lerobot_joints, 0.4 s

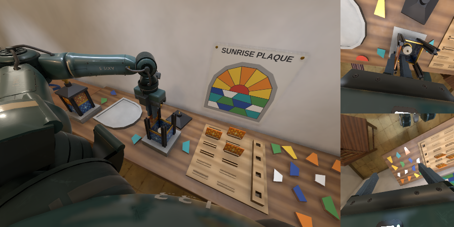R joints -14 131 35 104 -47 94 -147, 373 -303 393, 0 0 -100, 0 100 0, 110. L joints 117 82 -119 121 -88 86 47, 357 362 153, 0 0 -100, 15 -99 0, 15. Torso joints 408. Base. Head 39 42. Camera 94 53 522, 57 46 -68, 63 -78 0
{"right_j1.pos": -13.5, "right_j2.pos": 131.1, "right_j3.pos": 35.4, "right_j4.pos": 103.8, "right_j5.pos": -47.3, "right_j6.pos": 94.3, "right_j7.pos": -146.6, "right_grip.pos": 100, "left_j1.pos": 117.0, "left_j2.pos": 81.6, "left_j3.pos": -119.3, "left_j4.pos": 121.2, "left_j5.pos": -88.0, "left_j6.pos": 85.8, "left_j7.pos": 47.3, "left_grip.pos": 13, "t1.pos": 407.8, "forward.pos": 0.0, "left.pos": 0.0, "turn_left.pos": 0.0, "pan.pos": 39.1, "tilt.pos": 42.5}

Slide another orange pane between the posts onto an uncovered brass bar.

{"right_j1.pos": -13.6, "right_j2.pos": 131.0, "right_j3.pos": 35.3, "right_j4.pos": 103.8, "right_j5.pos": -47.4, "right_j6.pos": 94.2, "right_j7.pos": -146.7, "right_grip.pos": 100, "left_j1.pos": 122.8, "left_j2.pos": 76.2, "left_j3.pos": -115.1, "left_j4.pos": 118.4, "left_j5.pos": -79.7, "left_j6.pos": 92.5, "left_j7.pos": 38.3, "left_grip.pos": 18, "t1.pos": 407.9, "forward.pos": 0.0, "left.pos": -0.2, "turn_left.pos": 0.0, "pan.pos": 39.0, "tilt.pos": 42.4}
